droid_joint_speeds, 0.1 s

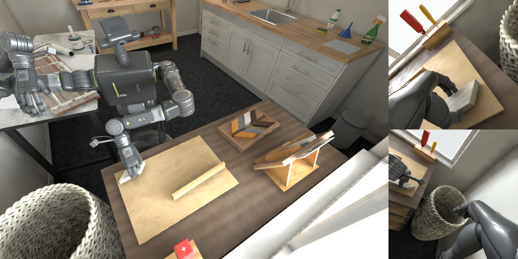R joints 144 75 -71 127 -74 109 -126, 328 -303 314, 0 0 -100, 100 0 0, 96, tips 15 -12 123, 21 106 124, 4 106 125, -13 107 122, -28 104 102. L joints 106 7 -97 94 58 -93 106, 539 -36 40, 0 0 -100, -95 -32 0, 33, tips 15 -23 124, 24 -71 125, 6 -71 125, -9 -40 59, -21 -40 54. Torso joints 159. Base. Camera 1029 107 794, -65 20 -73, 26 96 3

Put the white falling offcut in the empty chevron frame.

[0.02, -0.01, 0.01, -0.01, 0.01, 0.02, 0.00, 0.00, 0.000, 0.000, 0.000, 0.000, 0.000, 0.000, 0.000, 0.000, 0.000, 0.000, 0.000, 0.000, 0.000, 0.000, 0.000, 0.21, 0.09, 0.13, 0.09, 0.20, -0.10, -0.13, 0.81, 0.000, 0.000, 0.000, 0.000, 0.000, 0.000, 0.000, 0.000, 0.000, 0.000, 0.000, 0.000, 0.000, 0.000, 0.000, -0.005, 0.000, 0.000, 0.00]
